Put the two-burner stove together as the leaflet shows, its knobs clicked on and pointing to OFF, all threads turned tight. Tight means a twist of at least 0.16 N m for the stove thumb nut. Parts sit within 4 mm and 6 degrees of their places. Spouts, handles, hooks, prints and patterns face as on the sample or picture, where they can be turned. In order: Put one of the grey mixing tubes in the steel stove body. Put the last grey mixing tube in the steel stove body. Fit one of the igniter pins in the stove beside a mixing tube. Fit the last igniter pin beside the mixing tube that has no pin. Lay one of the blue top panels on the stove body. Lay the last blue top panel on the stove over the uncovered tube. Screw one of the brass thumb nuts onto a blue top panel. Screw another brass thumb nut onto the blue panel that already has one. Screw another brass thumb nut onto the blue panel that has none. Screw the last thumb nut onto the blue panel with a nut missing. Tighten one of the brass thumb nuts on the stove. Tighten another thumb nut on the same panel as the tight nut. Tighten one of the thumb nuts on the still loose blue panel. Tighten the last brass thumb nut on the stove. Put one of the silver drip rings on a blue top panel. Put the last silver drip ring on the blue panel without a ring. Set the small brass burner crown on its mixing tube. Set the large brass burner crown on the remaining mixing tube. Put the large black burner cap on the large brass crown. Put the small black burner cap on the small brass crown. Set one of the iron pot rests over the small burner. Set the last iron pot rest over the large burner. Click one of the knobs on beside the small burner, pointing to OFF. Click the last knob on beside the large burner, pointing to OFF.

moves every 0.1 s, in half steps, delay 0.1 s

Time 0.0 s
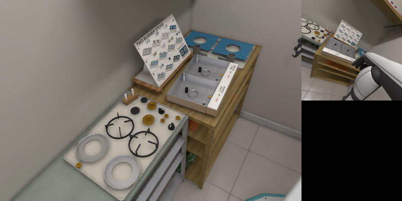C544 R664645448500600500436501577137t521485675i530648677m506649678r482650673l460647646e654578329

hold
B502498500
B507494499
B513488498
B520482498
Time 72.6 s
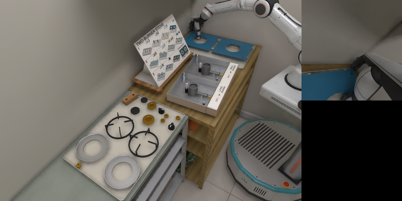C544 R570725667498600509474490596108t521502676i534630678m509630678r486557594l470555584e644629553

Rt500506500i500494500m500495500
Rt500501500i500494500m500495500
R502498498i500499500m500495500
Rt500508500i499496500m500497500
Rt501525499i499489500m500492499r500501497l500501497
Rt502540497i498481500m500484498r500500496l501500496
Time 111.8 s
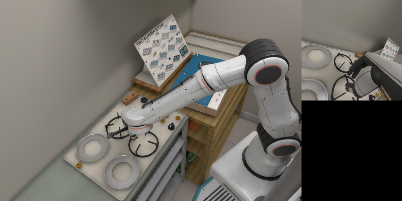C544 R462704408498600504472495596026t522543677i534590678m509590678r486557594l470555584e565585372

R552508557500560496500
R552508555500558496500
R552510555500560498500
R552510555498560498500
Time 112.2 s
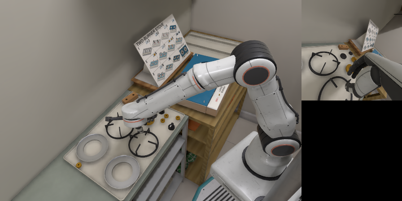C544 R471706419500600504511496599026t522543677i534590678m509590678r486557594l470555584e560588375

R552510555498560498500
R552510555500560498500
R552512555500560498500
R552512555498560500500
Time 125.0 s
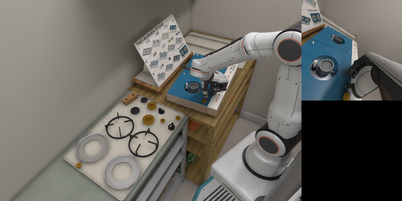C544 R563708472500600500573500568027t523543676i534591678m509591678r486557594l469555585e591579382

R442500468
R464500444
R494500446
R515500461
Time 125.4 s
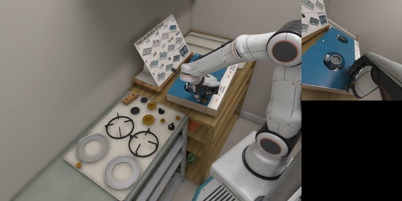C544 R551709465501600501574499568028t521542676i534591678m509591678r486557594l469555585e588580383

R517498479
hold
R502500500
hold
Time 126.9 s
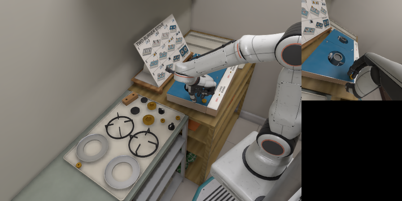C544 R541701458501600501573499568026t521543676i534590678m509590678r486557594l469555585e588579380

R383538464498496502500
R385540466
R390540467498496502500
R404540470
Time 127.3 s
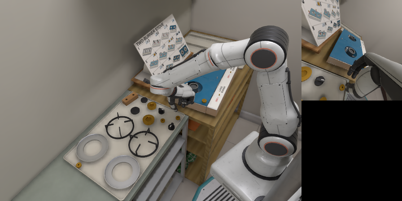C544 R516709450502600501572498570026t521543676i534590678m509590678r486557594l469555585e570585385

R418540473500496504500
R445534482
R469524490498498504500
R488512497
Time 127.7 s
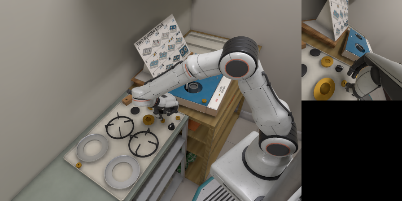C544 R498718445502600501570498571026t521543676i534590678m509590678r486557594l469555585e555592387

hold
R502500500
hold
hold
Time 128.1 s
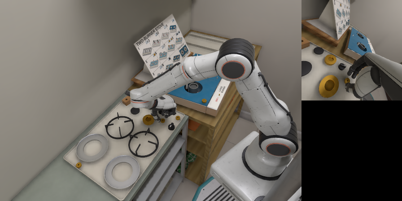C544 R496719444501600500570499572026t521543676i534590678m509590678r486557594l469555585e554593388

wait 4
R504498500
hold
R504496500
hold
hold
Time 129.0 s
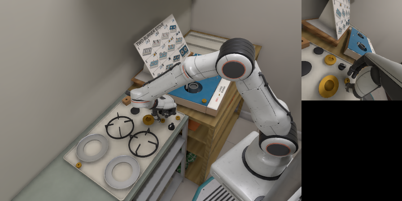C544 R496719444500600500570500572026t521543676i534590678m509590678r486557594l469555585e554593387

hold
R504508500
R506516500
R506520500
R504518500
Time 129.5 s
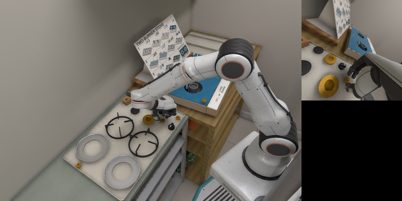C544 R496721444500600500570500572026t521543676i534590678m509590678r486557594l469555585e554594388

R502516500
R502514500
hold
hold
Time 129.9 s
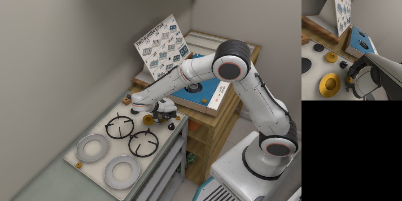C544 R496725444500600500570500572026t521543676i534590678m509590678r486557594l469555585e552595388

R502498500
hold
Rt500502500i500497500m500498500
Rt500504500i500495500m500495500
Rt500504500i500494500
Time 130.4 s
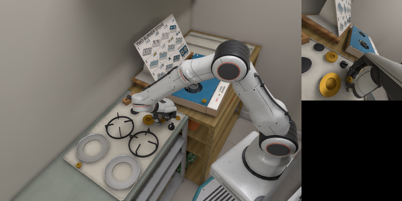C544 R496726444500600500570500572023t521544676i534588678m509589678r486557594l469555585e552595389

Rt500504500i500494500m500495500
R504500500t500501500i500499500m500499500
Rt500506499i499498499m500498499r500500499l501500499
Rt501511497i499496498m500496498r500500496l501501496
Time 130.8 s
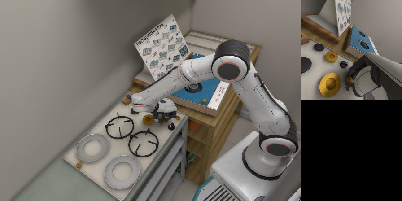C544 R496726444500600500570500572019t521545677i534584679m509586678r486557594l469555585e552595389

Rt501513496i499494498m500495497
Rr500500496l501501496
Rt501513497i499493498m499493498r500500496l501501497
Rr500501496l501501497
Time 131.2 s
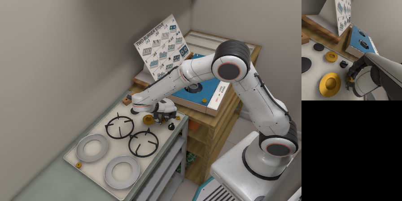C544 R497726444500600500570500572016t521547676i534584678m509586677r486557590l470556580e552595389

R502500500t502512497r500501496l500501497
hold
Rr500501496l500501497
hold
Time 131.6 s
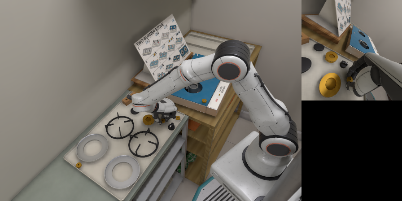C544 R497726444500600500570500572016t521548677i534584678m508585678r486558585l470558576e552595389

R502498500r500501496l500501497
R502486500
R504468502r499502498l500501498
R509446513500498500500
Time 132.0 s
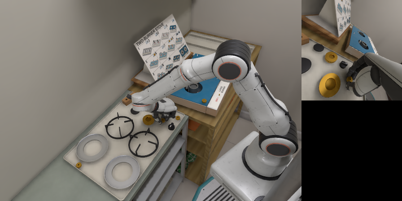C544 R497724444500600500570500572016t521547677i534584678m508585678r486559580l469559573e552595388

R516434529500494500500
R528436554500486500500
R537444578500480500500
R546456593500478500500
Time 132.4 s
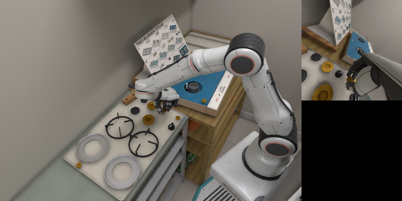C544 R500712451500600500566500575016t521547677i534584678m508585678r485560580l469560572e560590388

R551468599502476500500
R551476603502474500500
R551480605502474500500
R551482601504476500500
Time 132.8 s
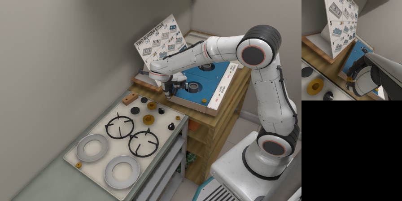C544 R510705472500600499551501586016t521547677i534584678m508585678r485560580l469560572e570586391

R551482601504476502500
R549482601504474502500
R551482603504474502500
R549484601504476502500
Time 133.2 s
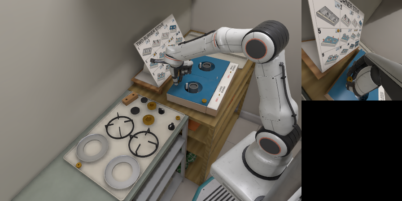C544 R520701495500600499533501595016t521547677i534584678m508585678r485560580l469560572e576586397

R549486597504478500500
R544492587504480500500
R535498570502482502500
R523504549502488502500
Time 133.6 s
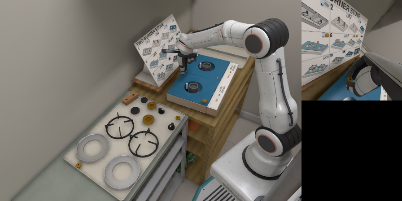C544 R530699516501600499516501599016t521547677i534584678m508585678r485560580l469560572e579588404

R514508529504494502500
R507506512
R502502502
R500498498502500500500
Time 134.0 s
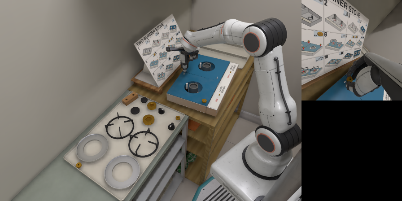C544 R534701524500600500509500600016t521547677i534584678m508585678r485560580l469560572e580589409

hold
hold
hold
R500500498
R498500498
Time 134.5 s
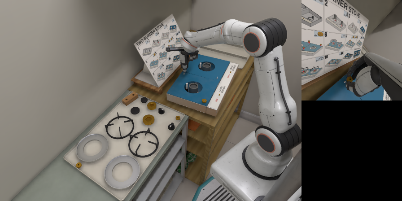C544 R534700524500600501509499600016t521547677i534584678m508585678r485560580l469560572e580589408

hold
hold
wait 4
R502506498
R502516500498500500500
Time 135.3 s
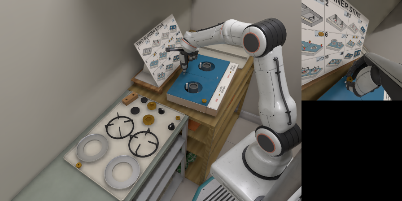C544 R533701524500600501509499600016t521547677i534584678m508585678r485560580l469560572e580589409

R502522500
R502520500
R502516498
R502510498
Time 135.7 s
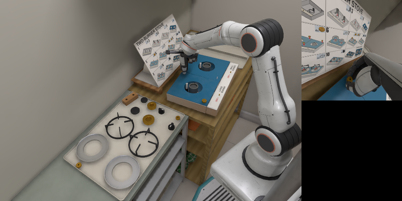C544 R534706524500600500509500600016t521547677i534584678m508585678r485560580l469560572e579591410

hold
R500500500
hold
R502498498500500498500
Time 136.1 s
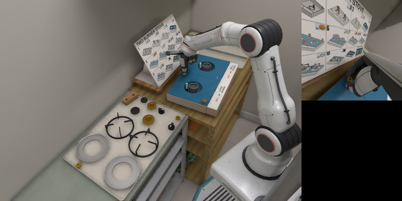C544 R533707524500600500509500600016t521547677i534584678m508585678r485560580l469560572e579591411

hold
hold
R502502498
R502506498
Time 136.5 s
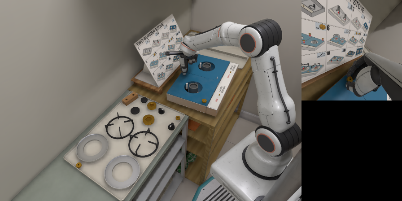C544 R534707524501600500509500600016t521547677i534584678m508585678r485560580l469560572e578591411

R502506498
R502506498500504500500
R502502498500524500500
R504500498500544500500
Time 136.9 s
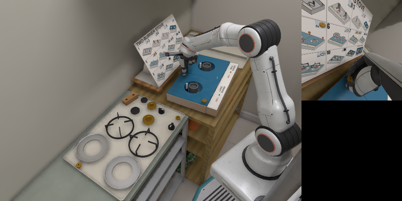C544 R533708524501600500510500599016t521548677i534584678m508584678r485560580l469560572e578592412

R502500498500554500500
R502500496500550500500
R502500498500532498500
hold
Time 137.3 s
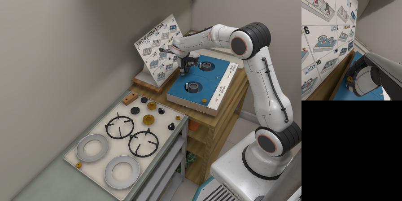C544 R533708524500600500547500588015t522548677i535584678m508584678r485560580l469560572e573595414

hold
Rt502509497i498494498m500495497
R502500500500500500500t501503499i499498499m500498499
R499500508t500499500i500501500m500501500
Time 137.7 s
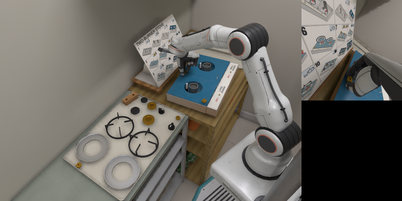C544 R533708524501600500549500587016t522547676i534584678m508584678r485560580l469560572e571596415

R495500516t500499500m500502500
R492500533t501500500i501503501
R495500544t502501499i500503500m500503500
R513500547t502502499i500506500m500505501r500499502l500499502
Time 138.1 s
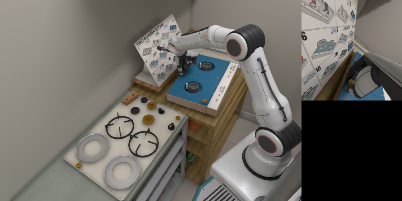C544 R532708528501600500549500587026t521539678i535586679m508586678r485560580l469560572e570598418

R533498540r500498506
R547498515m500503500r500499505l501497507
R551498491502498502500t496503499i499501500r500498509l502496506
R538498465t493500500r500499507l501498507
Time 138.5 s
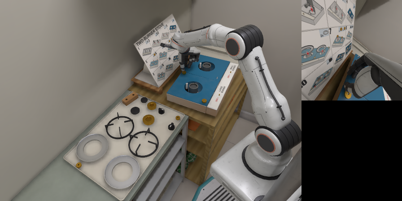C544 R538709535501600499550500587026t526544676i534591678m508591678r486559585l469557577e571601422

R515498451t494497500r500499506l501499506
R487498453t497497500l501500503
R468498466t499496501r500500502l501500502
R459498489t501499501l500500501
